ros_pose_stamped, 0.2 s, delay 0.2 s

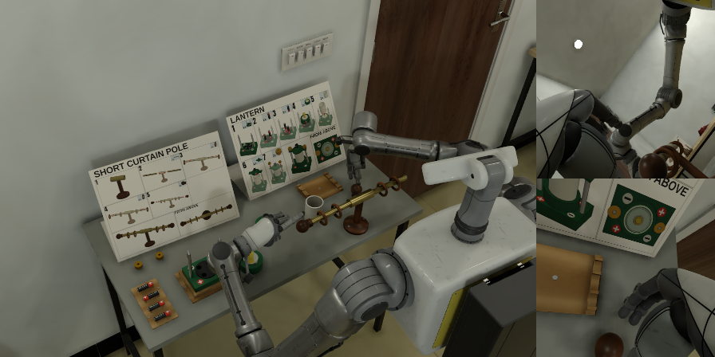R 683 -187 66, -43 13 -89, 81 -37 -45, 53, tips 13 16 134, 26 85 136, 7 86 135, -11 43 72. L 515 164 152, 27 -87 -42, 19 47 -86, 74, tips 9 10 133, 16 -112 134, 6 -47 80, -11 -44 71. Base. Camera -489 763 1441, 65 -34 -68, -45 -89 1
right_pose: {position: {x: 0.6833, y: -0.1868, z: 0.0662}, orientation: {x: -0.814, y: -0.533, z: 0.152, w: 0.176}}
right_gripper: {position: 0.0529}
right_thumb: {thumb_x: 0.0129, thumb_y: 0.0163, thumb_z: 0.1341}
right_index: {index_x: 0.0256, index_y: 0.0851, index_z: 0.1356}
right_middle: {middle_x: 0.0068, middle_y: 0.0856, middle_z: 0.1350}
right_ring: {ring_x: -0.0107, ring_y: 0.0429, ring_z: 0.0716}
left_pose: {position: {x: 0.5154, y: 0.1644, z: 0.1515}, orientation: {x: 0.011, y: 0.842, z: -0.513, w: 0.166}}
left_gripper: {position: 0.0739}
left_thumb: {thumb_x: 0.0087, thumb_y: 0.0103, thumb_z: 0.1329}
left_index: {index_x: 0.0165, index_y: -0.1124, index_z: 0.1342}
left_middle: {middle_x: 0.0063, middle_y: -0.0472, middle_z: 0.0801}
left_ring: {ring_x: -0.0106, ring_y: -0.0439, ring_z: 0.0710}
base: {forward: 0.0000, left: 0.0000, turn_left: 0.000}

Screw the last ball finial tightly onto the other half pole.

right_pose: {position: {x: 0.6693, y: -0.1828, z: 0.0389}, orientation: {x: -0.814, y: -0.533, z: 0.152, w: 0.176}}
right_gripper: {position: 0.0530}
right_thumb: {thumb_x: 0.0126, thumb_y: 0.0155, thumb_z: 0.1344}
right_index: {index_x: 0.0257, index_y: 0.0853, index_z: 0.1356}
right_middle: {middle_x: 0.0068, middle_y: 0.0858, middle_z: 0.1345}
right_ring: {ring_x: -0.0107, ring_y: 0.0429, ring_z: 0.0717}
left_pose: {position: {x: 0.5154, y: 0.1645, z: 0.1515}, orientation: {x: 0.011, y: 0.842, z: -0.513, w: 0.166}}
left_gripper: {position: 0.0737}
left_thumb: {thumb_x: 0.0089, thumb_y: 0.0103, thumb_z: 0.1326}
left_index: {index_x: 0.0163, index_y: -0.1118, index_z: 0.1342}
left_middle: {middle_x: 0.0062, middle_y: -0.0472, middle_z: 0.0800}
left_ring: {ring_x: -0.0106, ring_y: -0.0442, ring_z: 0.0703}
